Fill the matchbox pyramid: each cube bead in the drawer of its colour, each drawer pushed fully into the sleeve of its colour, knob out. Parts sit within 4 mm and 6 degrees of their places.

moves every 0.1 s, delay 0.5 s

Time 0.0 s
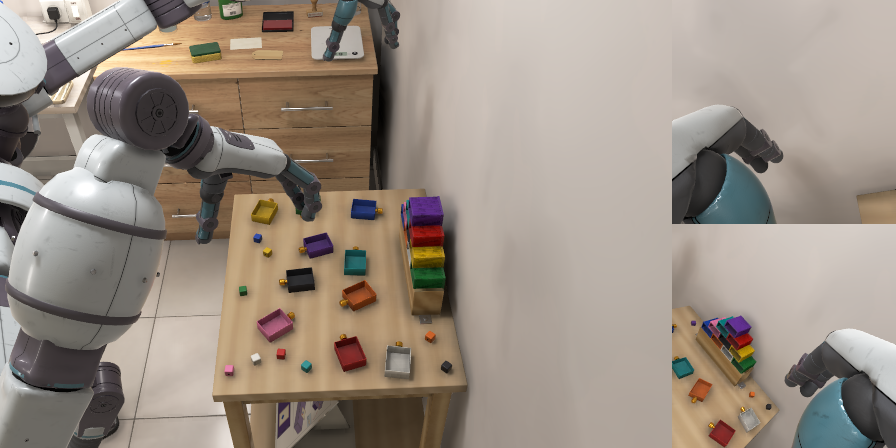C544 R474650410500600500591500541119t521486652i530630654m506630655e409674327 L514660548500600500408500460119t522514652i530370654m506370654e407656601

hold
L499500502
L499500505 B500499498
L498500510500499500500 B499498495
L496500513500498500500 B498497492
L495500517500498500500 B498495491
L494499522500498500500 B498494489
L493500527500497500500 B497494487
L492501530500497500500e485501519 B496493484
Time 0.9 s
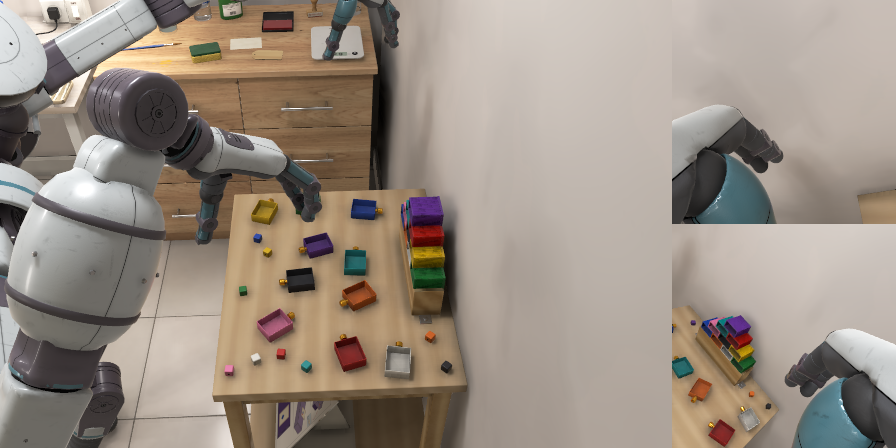C544 R474650409500600500591500541119t521486652i530630654m506630655e409674327 L514660549500600500408500460119t522514652i530370654m506370654e407656601

L490500533500496500500 B496492483
L489498536500496500500 B496491481
L489500538500496500500 B496491480
L489501541500496501500 B495490478
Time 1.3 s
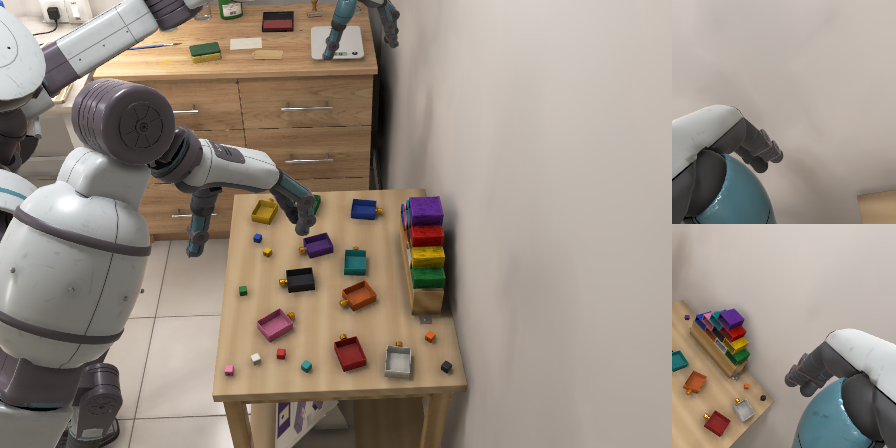C544 R472650402500600500593500538119t521486652i530630654m506630655e405674323 L514660549500600499408500460119t522514652i530370654m506370654e408658601

L488500544501495501500e481502522 B495490478
L487499545501495500500e480501523 B495490477
L486499546500495500500e479503524 B495489476
L487500547500495500500e478503524 B494489475
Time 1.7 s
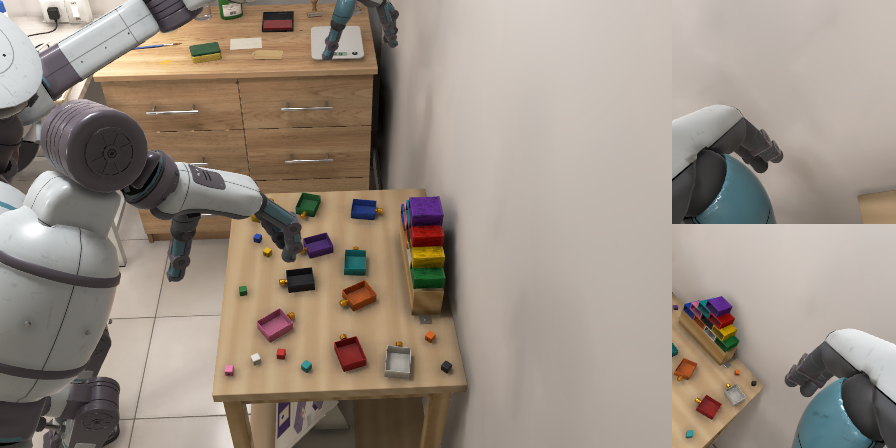C544 R468650392500600500594500534119t521486652i530630654m506630655e397674314 L514660549501600499409500459119t522514652i530370654m506370654e408659600

L488501546500495500500e479503523 B494489476
L487499546500495500500e480505522 B495489476
L486499546500495500500e479504522 B495489476
L488502545500496501500e478504522 B495489477
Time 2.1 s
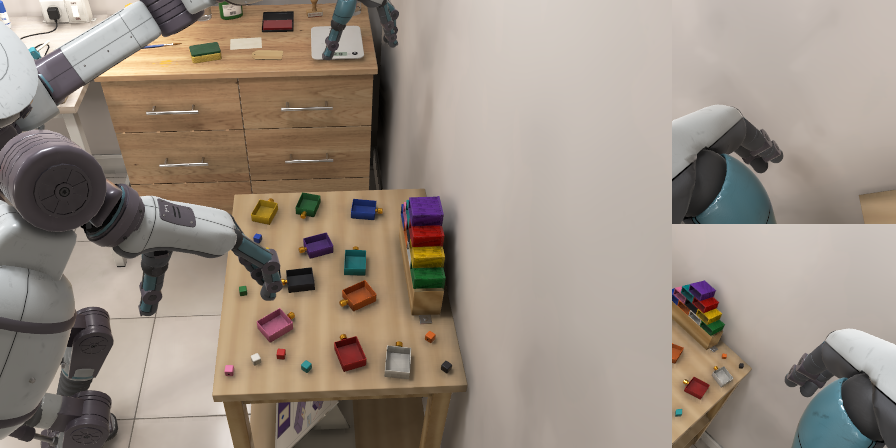C544 R462650375500600500596500527119t521486652i530630654m506630655e387674305 L514660549500600500409500459119t522514652i530370654m506370654e408660599

L488500543500496501500 B495490478
L488499541500495500500 B495490479
L489501539501496500500 B496491479
L490500536501496500500 B496491481
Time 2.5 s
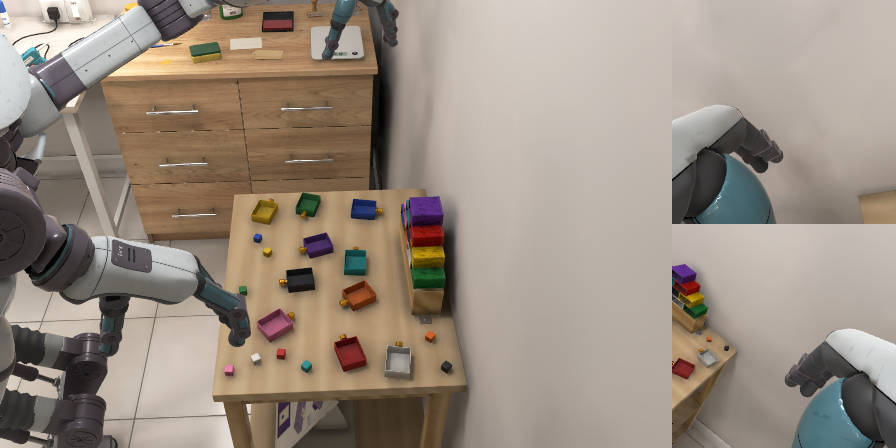C544 R454650359500600500598500519119t521486652i530630654m506630655e374674294 L514660549501600499409500459119t522514652i530370654m506370654e408662597

L492500532500496500500e483500515 B496492483
L492501530500497500500 B497493485
L492500527500498500500 B497494486
L494499522500498500500 B497495488
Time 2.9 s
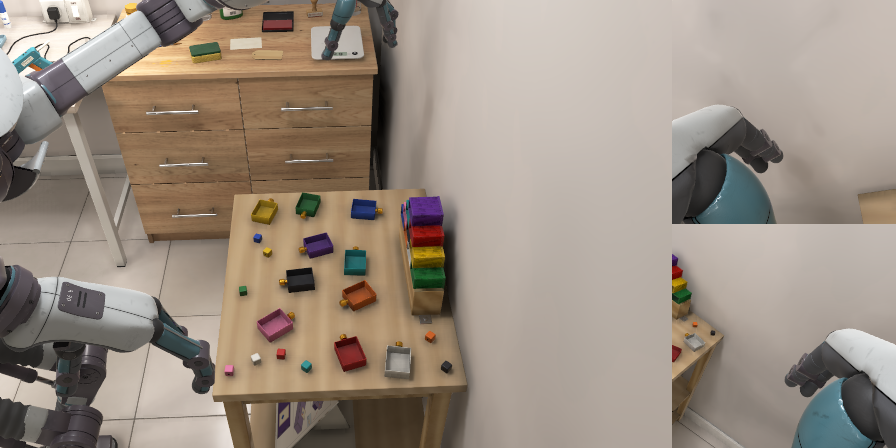C544 R446650345500600500599500513119t521486652i530630654m506630655e362674286 L514660549500600499409500459119t522514652i530370654m506370654e407664595

L496500518500498500500 B498495491
L497500513500498500500 B499496493
L499501509 B499498495
L499501505
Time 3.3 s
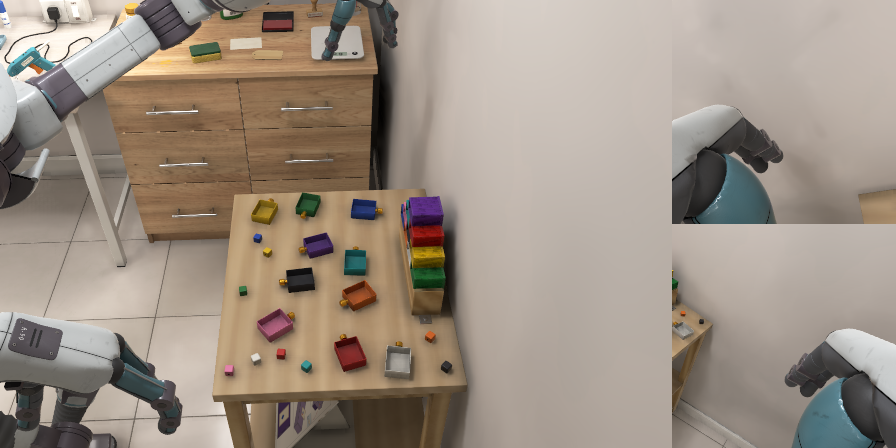C544 R439650335500600500600500508119t521486652i530630654m506630655e352674280 L514660549500600500409500459119t522514652i530370654m506370654e407665593

L499500503
hold
hold
hold
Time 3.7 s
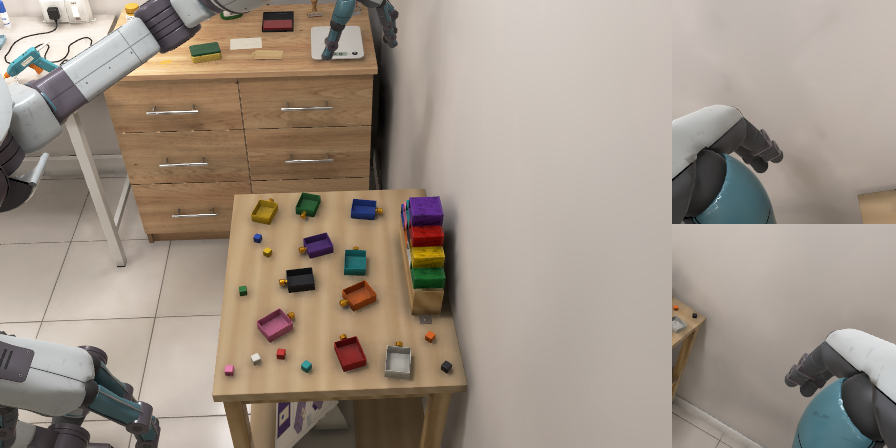C544 R436650330500600500600500505119t521486652i530630654m506630655e346674276 L514660549500600499409500459119t522514652i530370654m506370654e407666591

hold
hold
hold
L500499500
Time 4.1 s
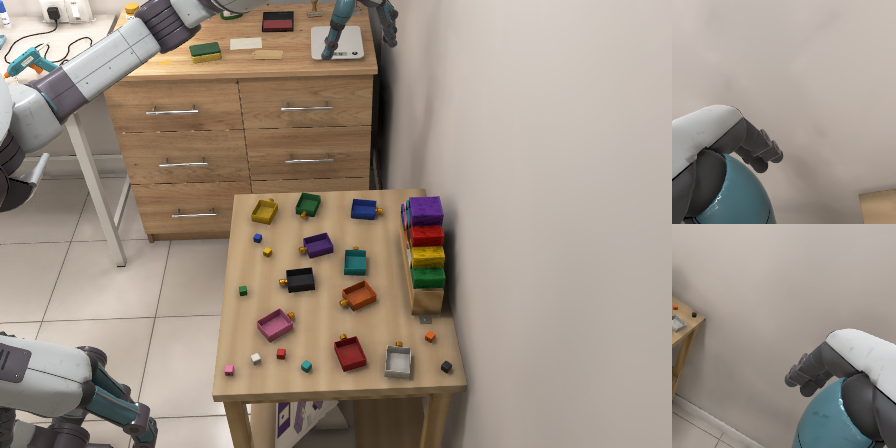C544 R435650330500600500600500505119t521486652i530630654m506630655e345674276 L514660550500600499409500459119t522514652i530370654m506370654e406666591

R500499500e500500500 Le501501499
Re500500501 Le503504498
Re501501501 Le504508497
Re501502502 Le505508497
Re501502502 Le505508497
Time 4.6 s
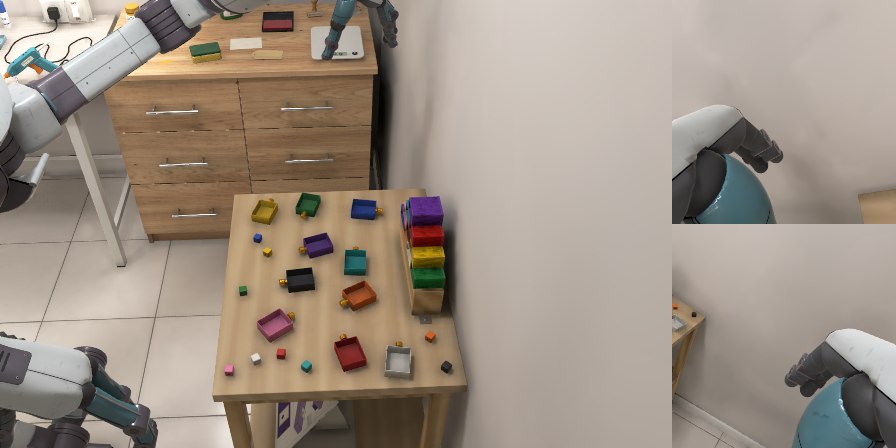C544 R435650330500600500600500505119t521486652i530630654m506630655e345674276 L514660549500600500409500459119t522514652i530370654m506370654e407666591

R499500500e501503502 Le505509497
R500500500e501502502 L500499500e504506497
Le503503498
hold
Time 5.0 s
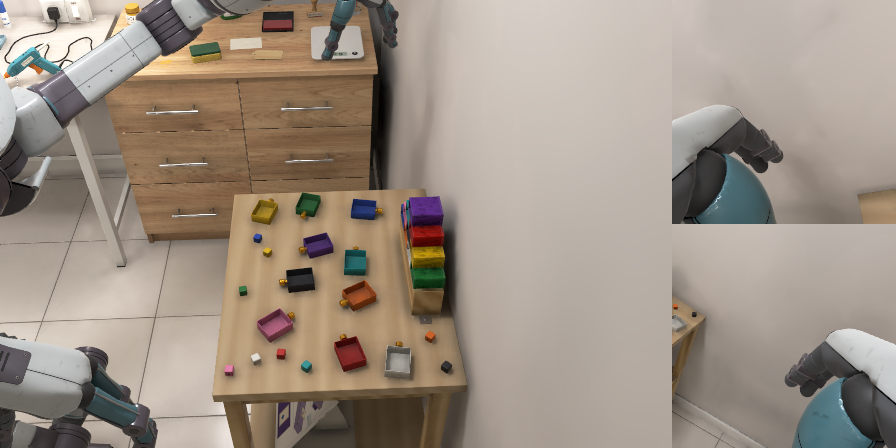C544 R435650330500600500600500505119t521486652i530630654m506630655e345674277 L514660549500600499409500459119t522514652i530370654m506370654e408668590

hold
hold
R500501500
hold
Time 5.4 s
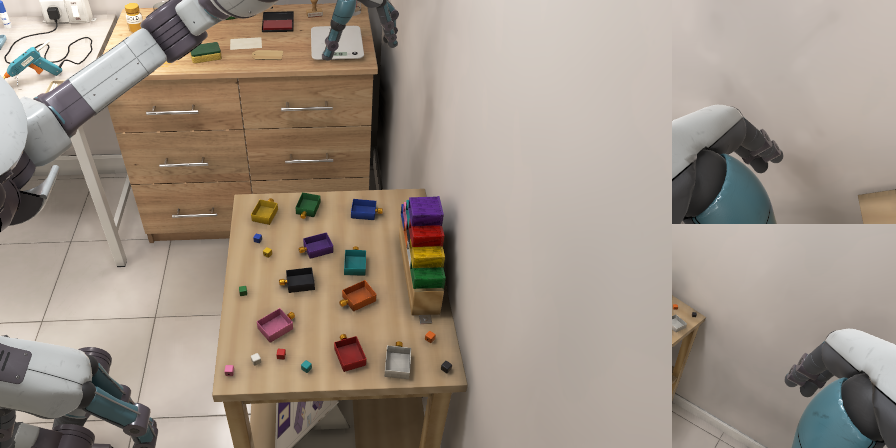C544 R436650330500600500600500505119t521486652i530630654m506630655e346675277 L514660549500600499409500459119t522514652i530370654m506370654e410671589

Rm500499500
Ri498500500m500485501
Ri495500500m500447484
Ri493500499m502430455
